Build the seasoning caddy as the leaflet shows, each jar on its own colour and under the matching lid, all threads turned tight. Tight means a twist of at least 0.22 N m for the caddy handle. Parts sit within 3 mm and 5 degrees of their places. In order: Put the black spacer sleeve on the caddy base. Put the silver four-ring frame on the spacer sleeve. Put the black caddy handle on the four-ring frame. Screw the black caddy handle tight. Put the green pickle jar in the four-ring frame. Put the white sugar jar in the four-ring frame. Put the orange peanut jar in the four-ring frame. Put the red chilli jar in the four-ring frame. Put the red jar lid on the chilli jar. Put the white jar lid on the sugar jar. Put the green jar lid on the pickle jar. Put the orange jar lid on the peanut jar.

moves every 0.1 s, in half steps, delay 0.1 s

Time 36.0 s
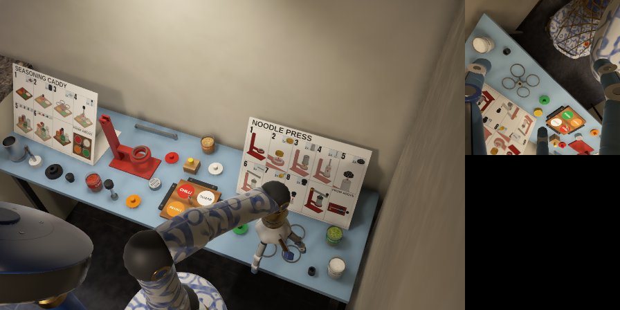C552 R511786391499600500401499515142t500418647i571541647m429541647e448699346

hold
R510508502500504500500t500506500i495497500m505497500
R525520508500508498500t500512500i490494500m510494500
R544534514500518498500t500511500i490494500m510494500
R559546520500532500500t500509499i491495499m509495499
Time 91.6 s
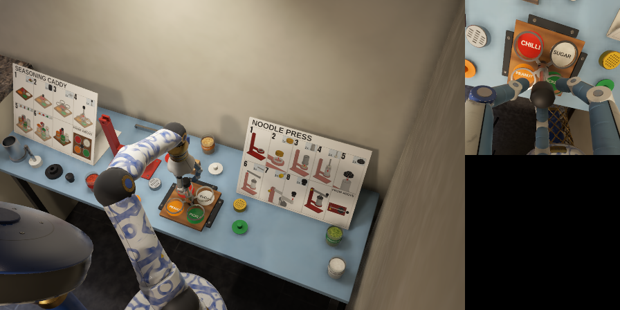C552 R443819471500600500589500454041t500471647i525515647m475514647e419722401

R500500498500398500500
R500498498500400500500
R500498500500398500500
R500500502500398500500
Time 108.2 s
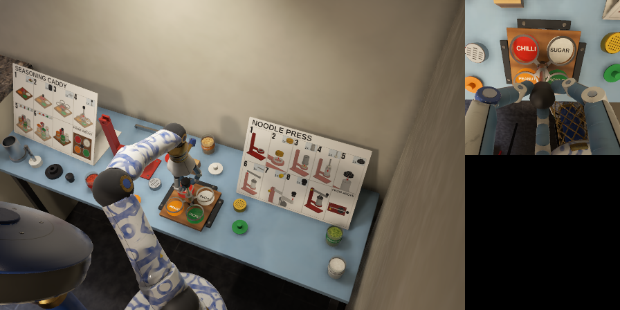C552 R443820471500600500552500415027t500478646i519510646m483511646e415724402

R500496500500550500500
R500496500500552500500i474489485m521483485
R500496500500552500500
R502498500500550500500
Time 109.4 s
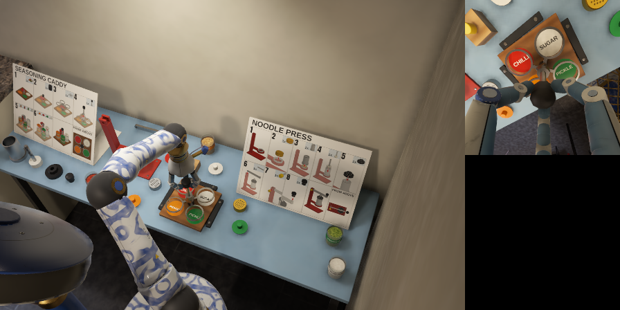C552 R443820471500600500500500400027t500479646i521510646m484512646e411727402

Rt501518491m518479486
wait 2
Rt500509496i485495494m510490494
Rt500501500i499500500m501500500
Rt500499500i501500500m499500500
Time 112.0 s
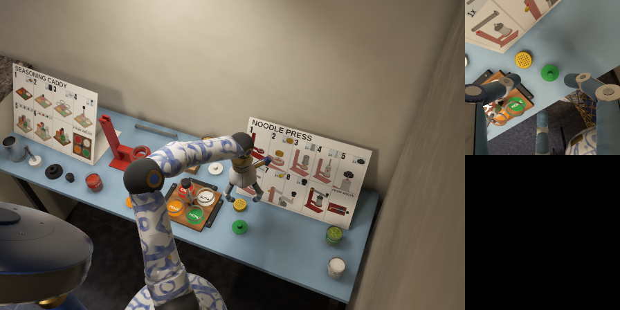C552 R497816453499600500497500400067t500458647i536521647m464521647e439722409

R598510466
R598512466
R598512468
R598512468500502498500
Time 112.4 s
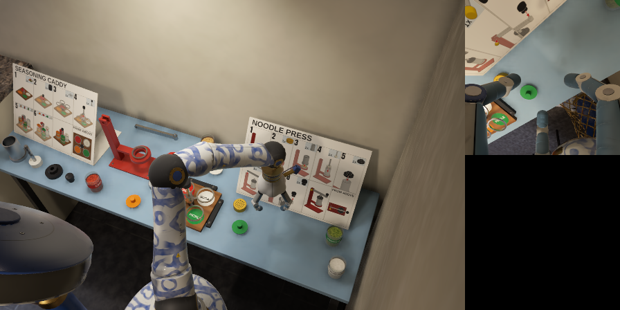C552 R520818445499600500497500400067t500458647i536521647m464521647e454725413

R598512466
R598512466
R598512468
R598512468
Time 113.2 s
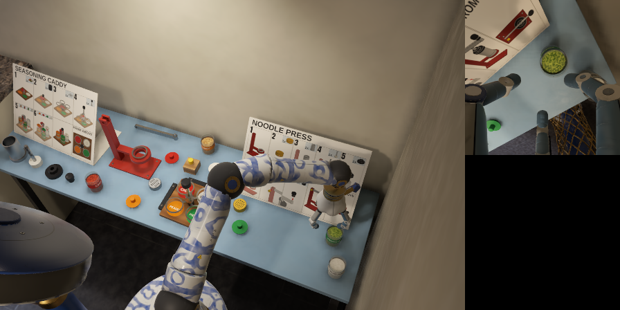C552 R562825431499600500496500400067t500458647i536521647m464521647e487740413

R517518496500500498500
hold
hold
hold
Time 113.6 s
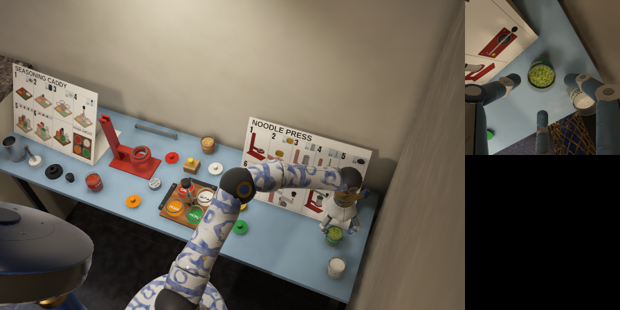C552 R566828430500600500496500400067t500458647i536521647m464521647e489742413

R500520502e500514510
R499540504
R501544504
R500538500
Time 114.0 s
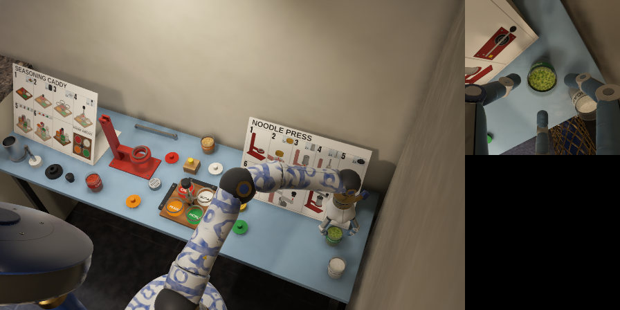C552 R566834430500600500496500400067t500458647i536521647m464521647e490746415

R500530498
R500524500
hold
R498502500
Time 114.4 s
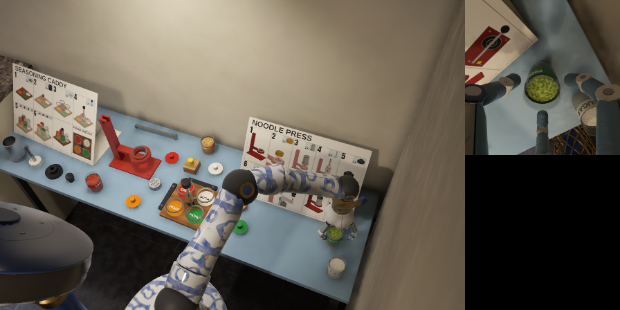C552 R566840430500600500496500400067t500458647i536521647m464521647e491748416

hold
R500500500
Rt500503500i497498500m502499500
Rt500509500i495497500m507496500
Rt500510500m509495500
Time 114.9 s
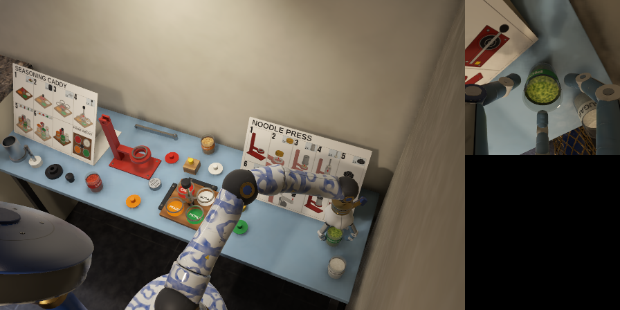C552 R566840430500600500496500400065t500460647i535520647m465520647e491748416

Rt500505500i495497500m504497500
Rt500504500i495497500m504498500
Rt500503499i496498499m503498499
Rt500509498i491495497m510494497
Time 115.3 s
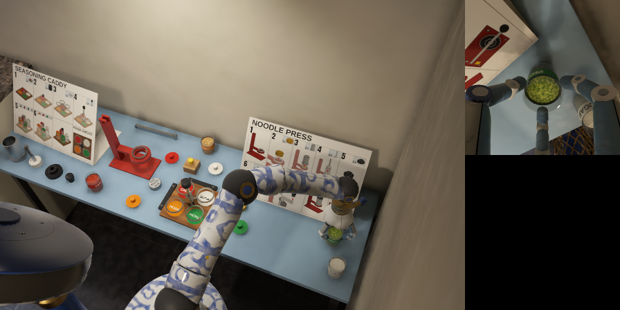C552 R566840430500600500496500400050t500468647i530517647m471517647e491748416

Rt500513496i485492494m516491494
Rt500512496m515491494
Rt500510496i488493495m513492495
Rt500509497i490494496m511493496
Rt500508497m511494496
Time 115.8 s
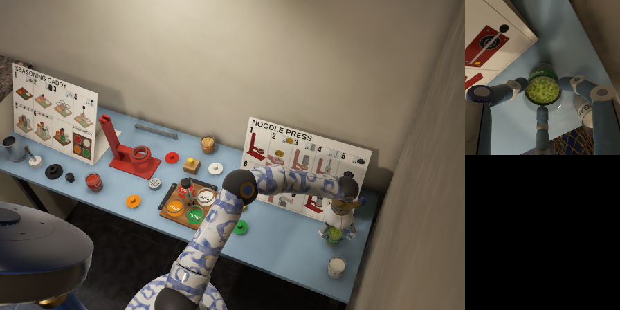C552 R566840430500600500496500400048t500469646i528517646m472516646e491748416

Ri489494497m512493496
Rt500510497i488493496m513493495
Ri487493496m514492495
R500494500t500511497
R498474500
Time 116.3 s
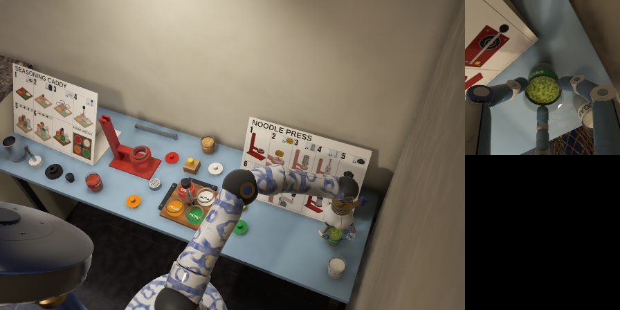C552 R566840430500600500496500400048t500469646i529517646m472516646e491748416

R492452498
R472432496500494500500
R450424492500486500500
R425440488500482500500t500509497i488493496m512492495
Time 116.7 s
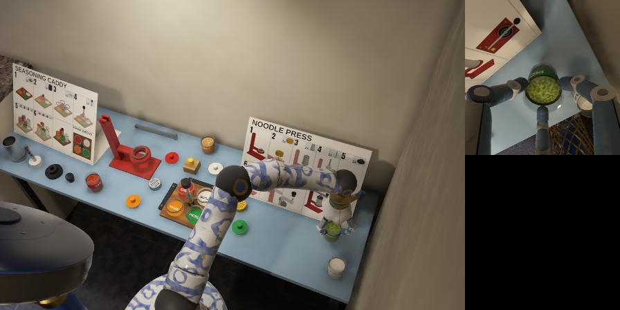C552 R560826429501600501501501400048t500469646i529517646m472516646e484737414

R407466486498480501500
R398482486498478501500m512493496
R394490487498476501500e421448479
R393494491498474501500
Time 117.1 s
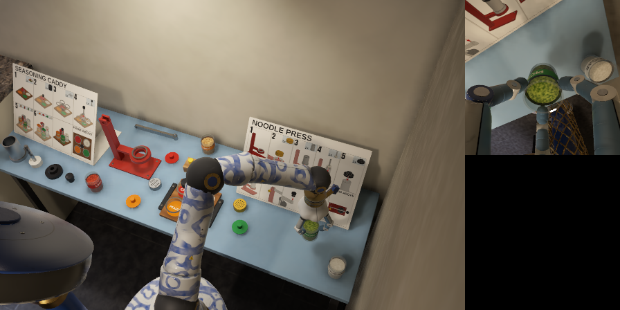C552 R538821426501600501518501402048t500469646i529516646m472516646e466723409

R391496499498474501500m513492495
R392494503498472501500
R393494510500470502500
R396494515500472502500
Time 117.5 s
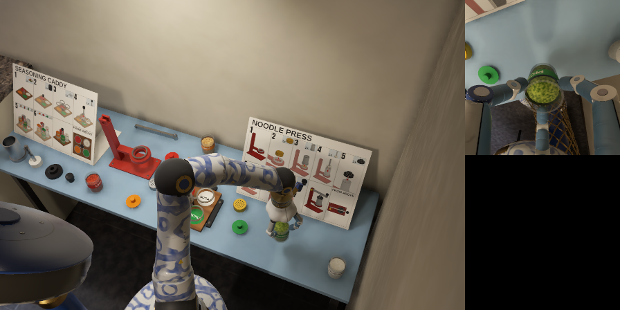C552 R514820427501600501538500408048t500469646i529516646m472516646e451713399

R396494521498472501500
R396494525498470501500
R396496525500470502500
R399496530500472502500
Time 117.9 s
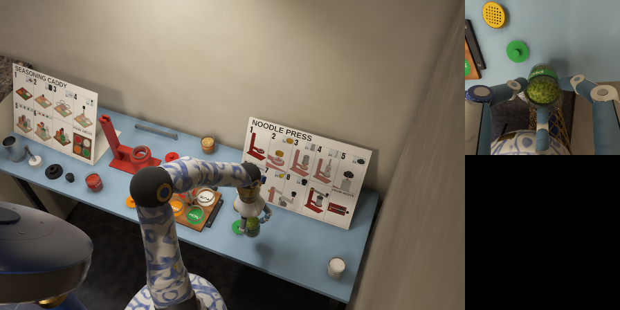C552 R491819432501600500558500418048t500469646i529516646m472516646e441708390

R399494536500474502500
R401494545500474502500
R406494550500474502500
R411496555500476502500
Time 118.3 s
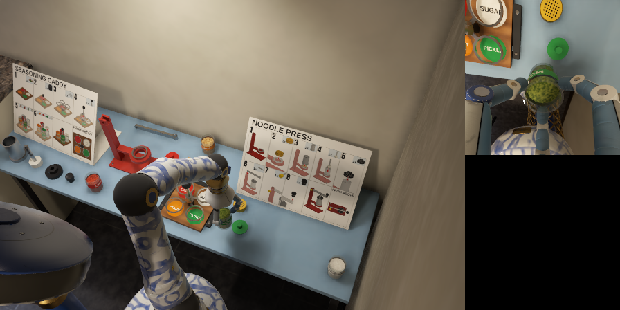C552 R469818441501600499573499432048t500469646i529516646m472516646e433708386

R414500560501478502500
R418514559502480500500e459524527
R428528553502482500500
R451540536501488502500
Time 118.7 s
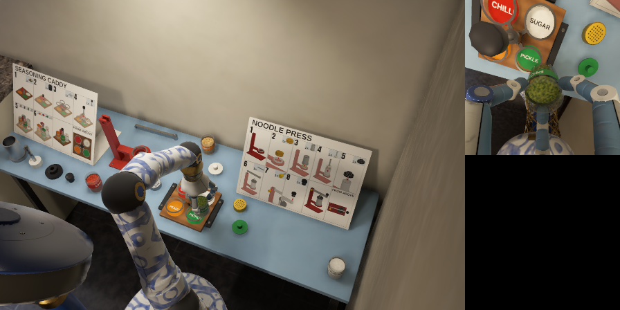C552 R451821454501600500583499445048t500469646i529516646m472516646e425713392

R480544516501494502500
R497528505
hold
hold
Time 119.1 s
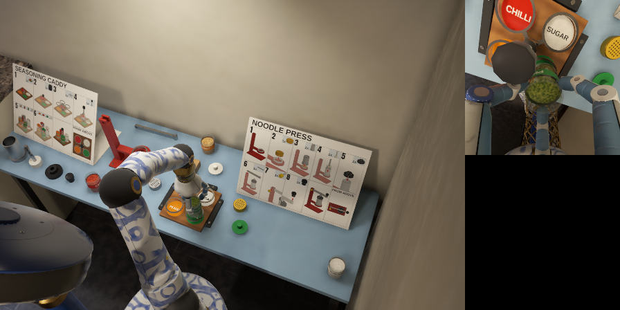C552 R448828456500600500585500447048t500469646i529516646m472516646e423716396

hold
hold
hold
R500502500
R498506500
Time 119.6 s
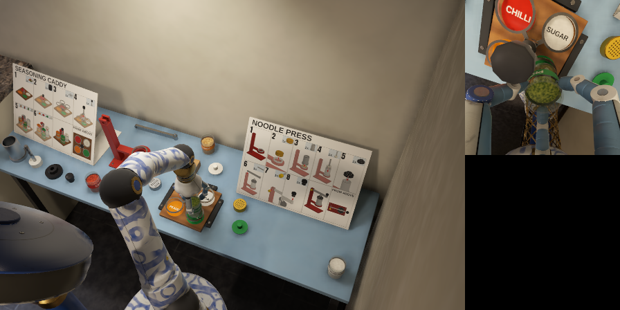C552 R448828456500600500585500447048t500469646i529516646m472516646e423716396

R496508499
R496508501
R498510501i488494496
R498510500
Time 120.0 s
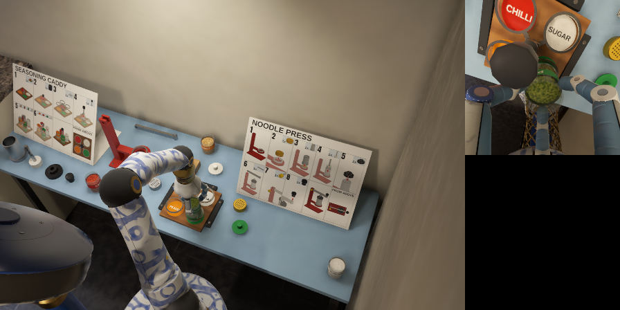C552 R448830456500600500585500447048t500469646i529516646m472516646e423717397

R500510500
R500510500
R500510500
R500510498
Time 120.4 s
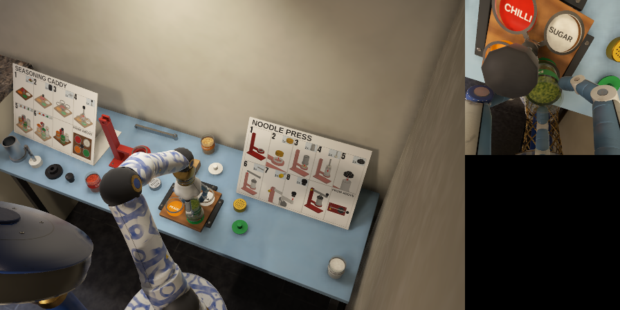C552 R448833457500600500585500447048t500469646i529517646m472516646e422718399

R500510498
R500510500
R500510500
R500510500
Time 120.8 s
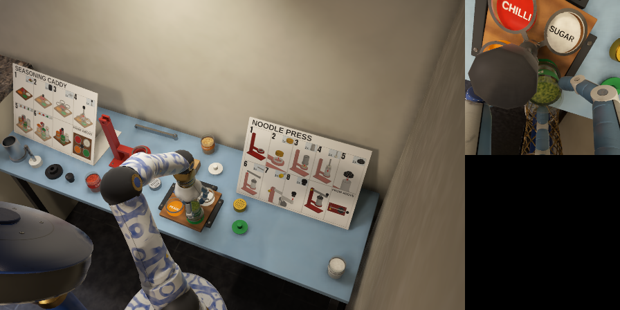C552 R448835456500600500585500447048t500469646i529517646m472516646e422719400

R500510500
R500510500
R500508500
R500510500
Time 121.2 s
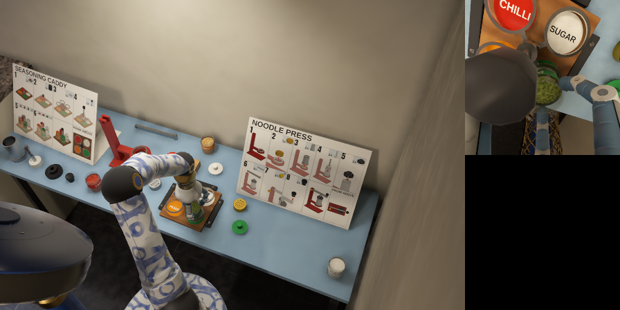C552 R448837456500600500585500447048t500469646i529517646m473516646e422720401

R500498500t500511496i487494496m513492495
hold
hold
Rt500510497
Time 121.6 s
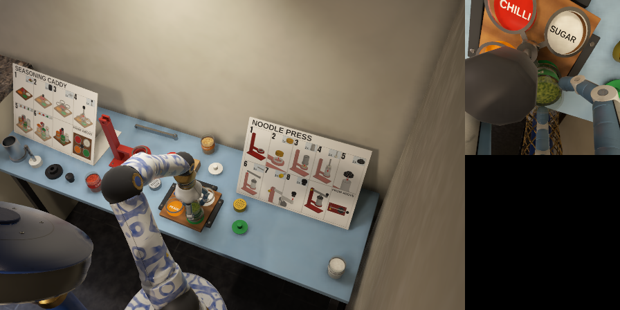C552 R448837456500600500585500447048t500469646i529517646m472516646e422720401

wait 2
R500500500t500507498i492496498m509495497
Rt500502500i498499500m502499500
Rt500499500i501500500m499500500
Rt500498500i501501500m499500500
Rt500498500i502501500m499501500
Rt500498500i502501500m498501500
Rt500497500i502501500m497502500
Rt500497500m498501500
Rt500497500
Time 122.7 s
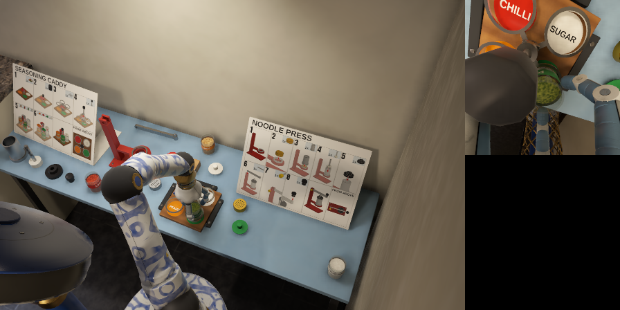C552 R448837456500600500585500447056t500465646i532519646m469518646e422720401

Rm499500500
hold
Rt500499500
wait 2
R502476499t500496500i504502500m496502500
R507450496
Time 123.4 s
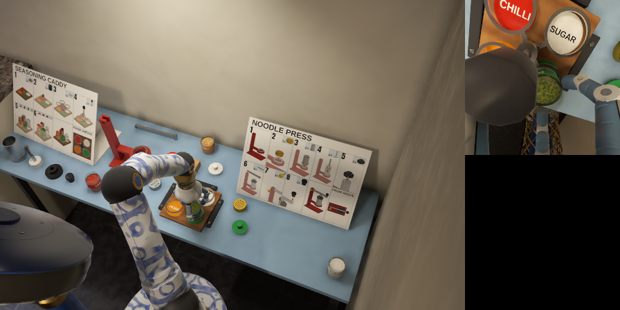C552 R448835457500600500585500447060t500461646i533519646m467519646e422719400

R523434481
R543432467m498501500
R562452453
R577480442
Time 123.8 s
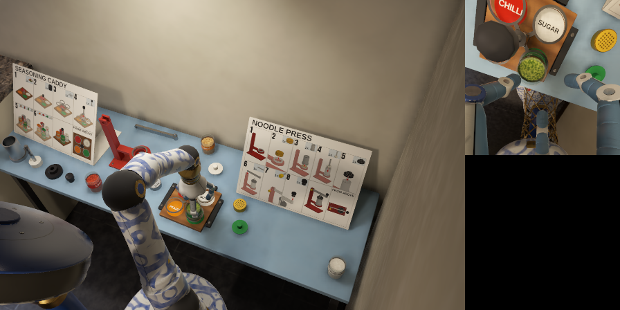C552 R457822449500600501585501447067t500458646i536521646m464520646e429710390

R584498440
R588504441
R591506445
R594506450499500498500
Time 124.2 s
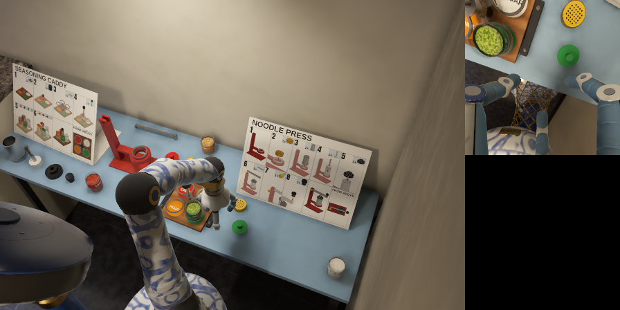C552 R476822436499600501585501447067t500458646i536521646m464520646e438707387

R594504456
R596502459
R599500462
R599500464
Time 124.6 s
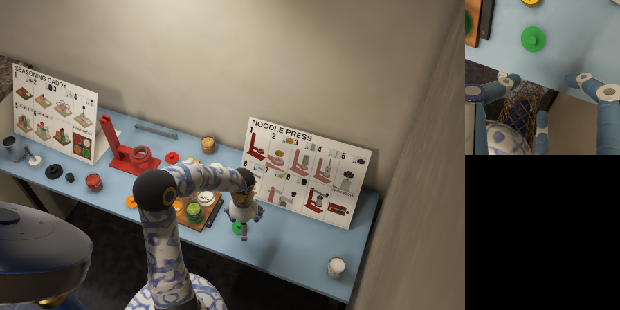C552 R497823427500600501585501447067t500458646i536521646m464520646e448708390

R597502463
R597502463
R599502462498500500500
R599502462
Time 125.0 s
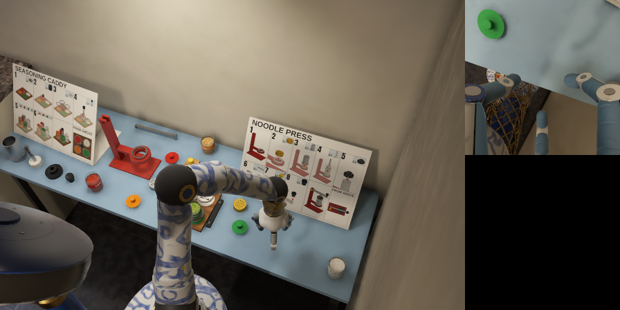C552 R519823419499600500585501447067t500458646i536521646m464520646e460711395

R597500463e554526523
R597500463
R597502463
R597502463
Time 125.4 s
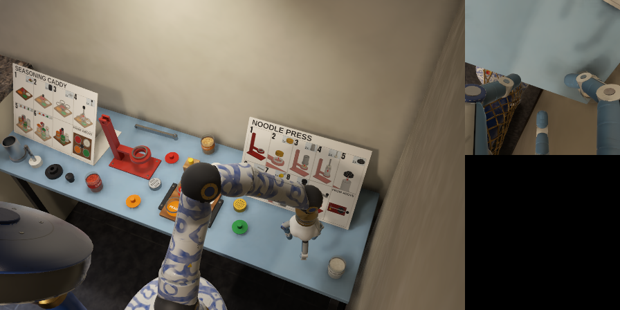C552 R541824411499600500585501447067t500458646i536521646m464520646e474718399

R597504463
R593508464
R568516473
R543522483
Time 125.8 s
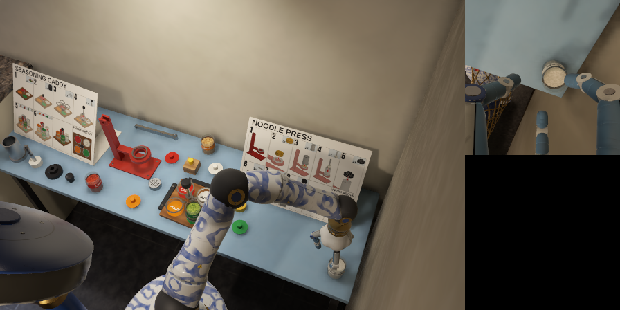C552 R560826403499600500585501447067t500458646i536521646m464520646e488726399

R520514494
R507504497
R500500500
hold
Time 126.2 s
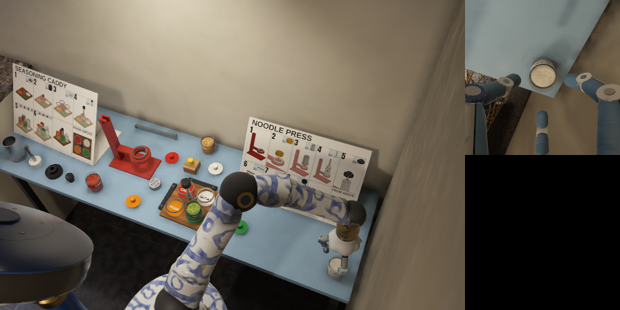C552 R563828402500600500585500447067t500458646i536521646m464520646e491728399

hold
hold
R502520499
R505540497
R504544499
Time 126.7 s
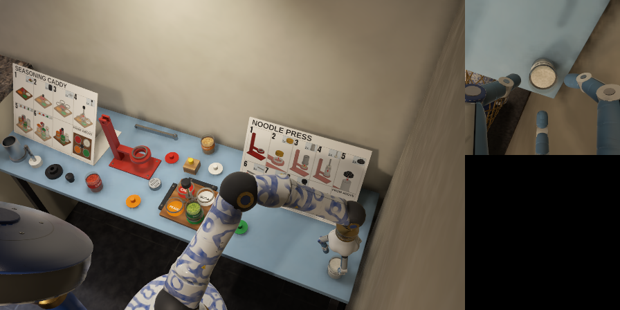C552 R563831402500600500585500447067t500458646i536521646m464520646e493730400

R500538500
R500530500
R500522500
R500512500
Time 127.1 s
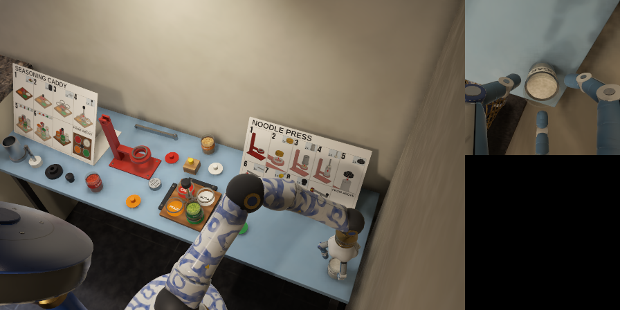C552 R564839402500600500585500447067t500458646i536521646m464520646e495733401

hold
hold
hold
Rt500505500i495497500m505498500
Rt500510500i491495500m509495500
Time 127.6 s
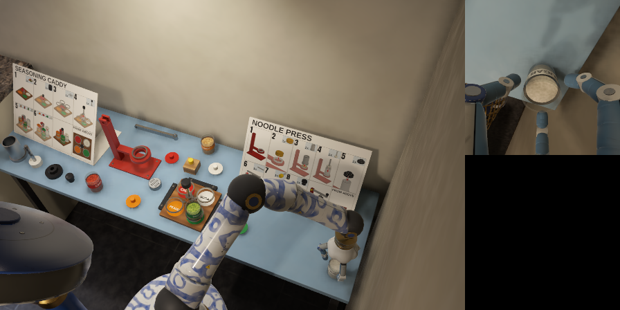C552 R564840402500600500585500447066t500459646i536521646m464520646e495733401

Rt500503500i496498500m504498500
Rt500501500
Rt500504500i497498500m503499500
Rt500504499i495497499m504498499
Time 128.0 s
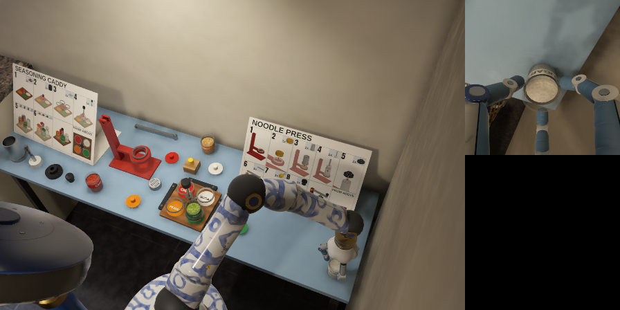C552 R564840402500600500585500447055t500465646i531518646m469518646e495733401

Rt500509498i489493497m511494497
Rt500512496i484491494m516490494
Rt500512496
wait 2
R500478500
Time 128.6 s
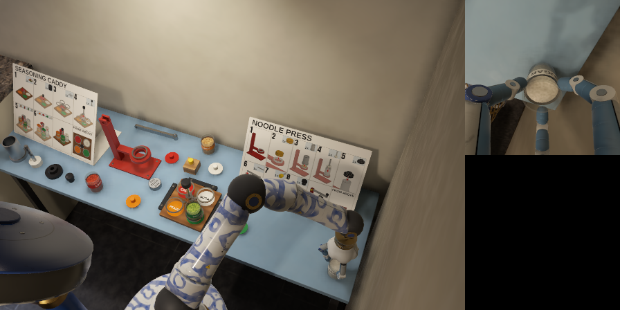C552 R564840402500600500585500447048t500468646i527516646m472516646e495733401

R498452500
R491428504
R479414511
R457422525500498500500
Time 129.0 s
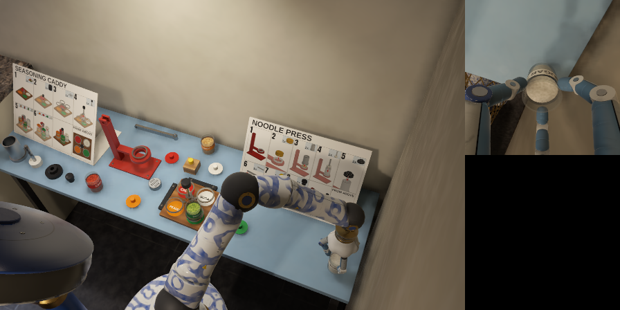C552 R561825403500600500585500447048t500468646i527516646m472516646e489726399

R436440536500496500500e432458500
R422466545e429466504
R412486551498496501500
R410496551
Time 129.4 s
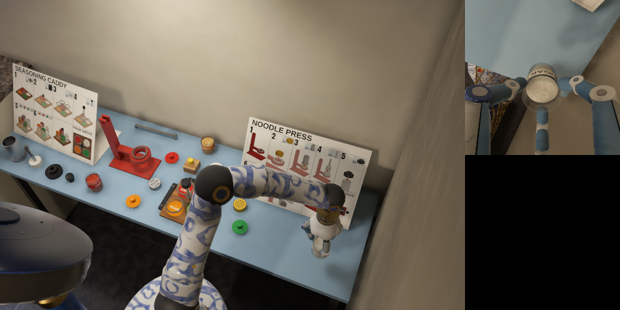C552 R545817413501600500586500449048t500468646i527516646m472516646e473717398

R414498550500496502500
R427500540
R443500532
R469498517
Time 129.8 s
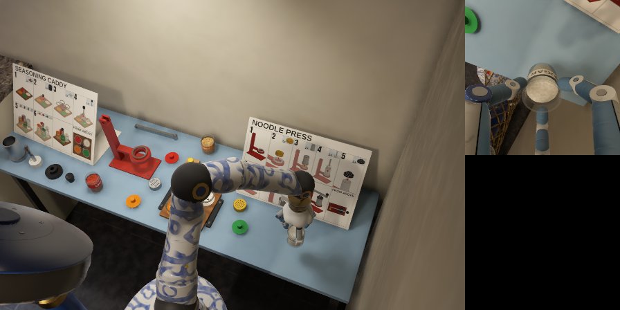C552 R529817422500600500587500451048t500468646i527516646m472516646e463713397

hold
R500500500
hold
B501501500
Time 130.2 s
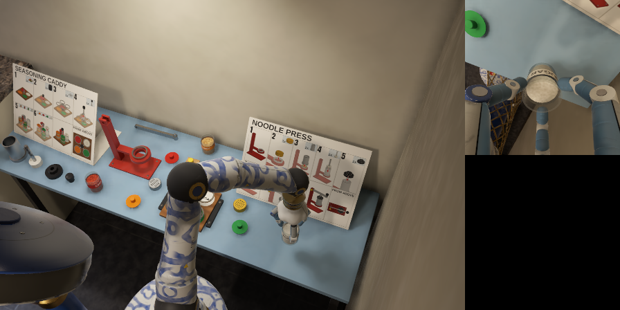C552 R527817422500600500587500451048t500468646i527516646m472516646e462713397

B504507500
B511517500
B520528500
B526537500
